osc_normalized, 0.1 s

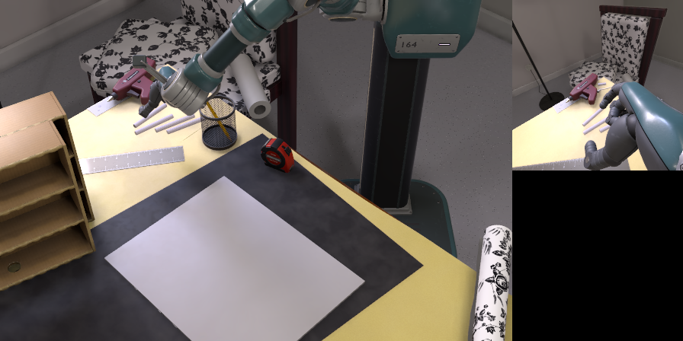R 221 -592 147, -17 -63 -76, -98 21 5, 37, tips 14 11 114, 15 83 115, 7 43 74, -9 40 65, -22 39 59. Camera 1496 -275 1209, -70 -5 -71, -4 100 -3

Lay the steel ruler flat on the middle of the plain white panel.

[0.056, -0.095, -0.079, 0.064, -0.002, 0.101, 0.20, 0.007, 0.002, -0.003, 0.000, 0.000, 0.000, 0.000, 0.000, 0.000, 0.000, 0.000, 0.000, 0.000, 0.000, 0.000]
